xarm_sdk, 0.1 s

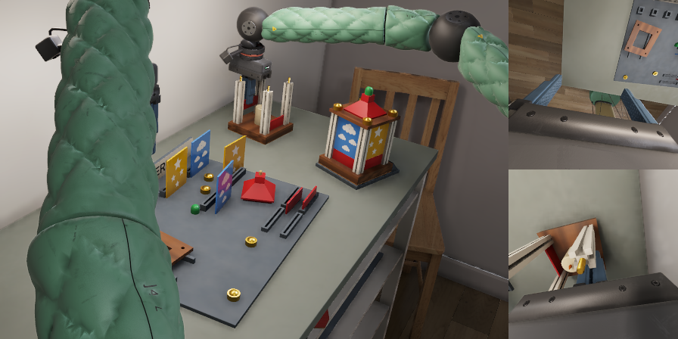R 990 -472 82, 0 0 -100, 99 -11 0, 2. L 687 362 340, 0 0 -100, 0 -100 0, 110. Base. Camera 216 852 709, 42 -77 -48, -85 -52 8
right.set_servo_cartesian([989.9, -472.1, 81.6, -179.8, 0.1, 83.8])
right.set_gripper_position(19)
left.set_servo_cartesian([686.8, 361.6, 340.2, -179.9, 0.1, 0.0])
left.set_gripper_position(850)
base.move(0.0, 0.0, 0.0)

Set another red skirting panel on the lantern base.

right.set_servo_cartesian([989.8, -472.3, 60.4, -179.8, 0.1, 83.8])
right.set_gripper_position(3)
left.set_servo_cartesian([686.8, 361.8, 340.0, -179.9, 0.1, 0.0])
